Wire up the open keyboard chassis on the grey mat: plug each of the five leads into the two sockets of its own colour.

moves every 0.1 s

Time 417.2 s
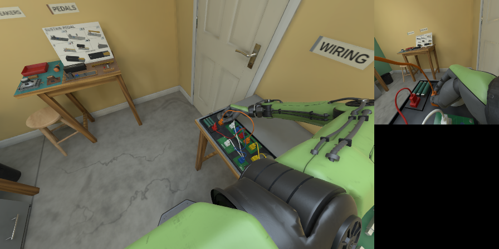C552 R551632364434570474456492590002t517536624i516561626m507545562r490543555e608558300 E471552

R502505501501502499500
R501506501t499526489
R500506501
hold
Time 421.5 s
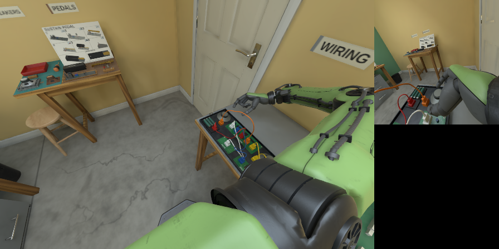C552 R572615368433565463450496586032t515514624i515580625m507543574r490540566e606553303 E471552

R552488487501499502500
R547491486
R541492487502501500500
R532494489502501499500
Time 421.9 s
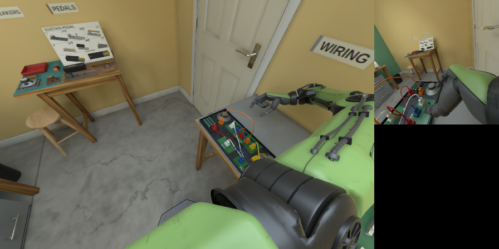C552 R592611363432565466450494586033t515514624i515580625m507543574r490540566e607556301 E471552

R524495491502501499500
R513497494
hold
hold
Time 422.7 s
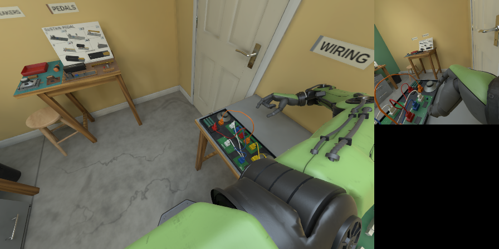C552 R596610361432565467450493587033t515514624i515580625m507543574r490540566e607557301 E471552

hold
hold
hold
hold
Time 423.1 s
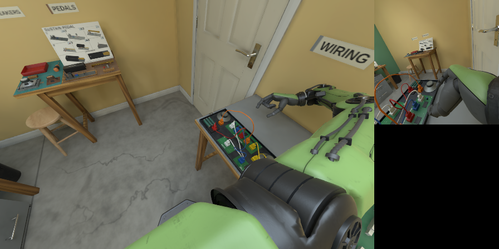C552 R596610361432565467450493587033t515514624i515580625m507543574r490540566e608557301 E471552

done
